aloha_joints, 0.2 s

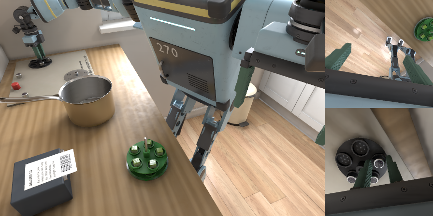R joints 81 91 -75 58 -81 76 -168, 310 -777 33, 0 0 -100, -71 -70 0, 30. L joints 23 122 19 121 127 -88 36, 343 369 303, 0 0 -100, 0 -100 0, 110. Torso joints 442. Base. Camera 626 392 506, -57 -52 -64, -67 74 -1
[0.402, 2.125, 0.333, 2.113, 2.212, -1.542, 0.628, 1.00, 1.417, 1.580, -1.314, 1.006, -1.410, 1.334, -2.938, 0.28, 0.442, 0.000, 0.000, 0.000]

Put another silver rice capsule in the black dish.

[0.401, 2.125, 0.333, 2.113, 2.212, -1.542, 0.628, 1.00, 1.443, 1.587, -1.275, 1.040, -1.451, 1.381, -2.902, 0.28, 0.442, 0.000, 0.000, 0.000]
